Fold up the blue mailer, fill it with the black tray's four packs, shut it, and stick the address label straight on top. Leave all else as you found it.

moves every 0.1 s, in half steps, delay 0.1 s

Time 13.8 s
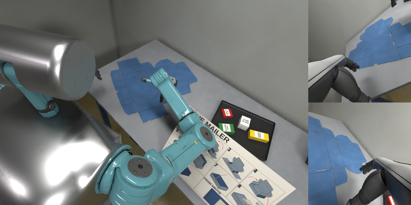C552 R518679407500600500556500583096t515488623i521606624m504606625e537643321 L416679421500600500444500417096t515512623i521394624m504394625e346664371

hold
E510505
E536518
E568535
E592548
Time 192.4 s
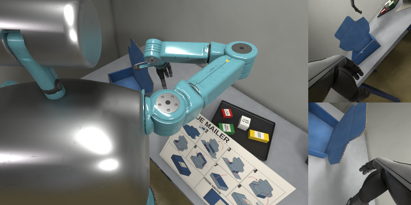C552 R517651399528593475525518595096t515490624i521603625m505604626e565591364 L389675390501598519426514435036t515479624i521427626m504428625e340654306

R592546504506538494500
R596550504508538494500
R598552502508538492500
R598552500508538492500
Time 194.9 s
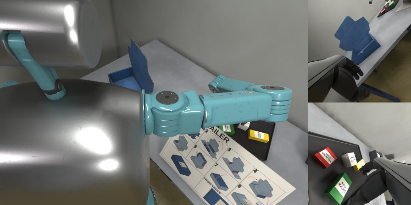C552 R594688369497594466600500491096t515490624i521603625m505604626e581600329 L389675390501598519426513435036t515479624i521427626m504428625e340654306

R504580496t500503501i500496501m500498500
R504582496t500505501i500494501m500496500e486522547
R502556498500500500500m500496500
R500528500t500501500i499500500m499500500
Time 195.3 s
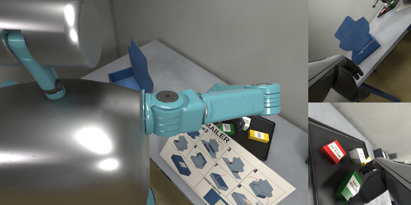C552 R595701369497594466600500491091t515494625i521598626m505601625e579604335 L389675390501598519426513435036t515479624i521427626m504428625e340654306

Rt500504501i500498500m500499500
Rt500500499i500500499m500498500
Rt500503500i500499500m500499500
Rt500508501i500496501m500497500
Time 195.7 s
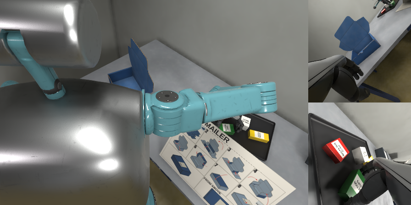C552 R595704369497594466600500491086t515497625i521597626m504599625e578605338 L389675390501598519426513435036t515479624i521427626m504428625e340654306

Rt500502500i500496500m500496500
Rt500502500m500495500
Rt500500499m500495500
Rt500501499i500497500m500495500
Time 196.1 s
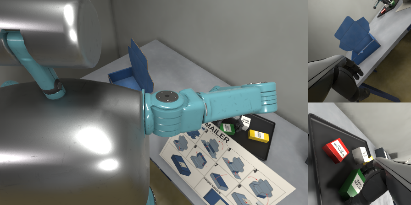C552 R595704369497594466600500491079t515500625i521593626m504595625e578605338 L389675390501598519426513435036t515479624i521427626m504428625e340654306

Rt500502500i500496500m500495500
Rt500504500i500496500m500495500
Rt500504500i500496500m500495500
Rt500501500i500501500m500499500
Rt500507500i500496500m500498499
Rt500515500i500491500m500496499
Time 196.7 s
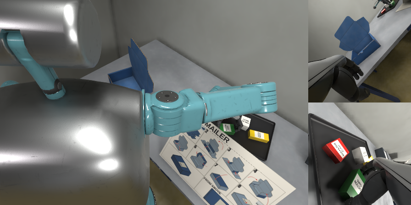C552 R595704369497594466600500491072t515502624i521589626m504589626e578605338 L389675390501598519426513435036t515479624i521427626m504428625e340654306

Rt500519500i500488500m500494499
hold
Rt501519500i500487500m500491500
Rt501519499
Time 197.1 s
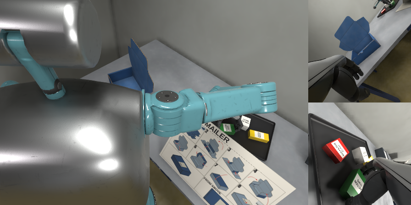C552 R595704369497594466600500491069t515504625i521588625m504589625e578605338 L389675390501598519426513435036t515479624i521427626m504428625e340654306

hold
hold
hold
R500466500
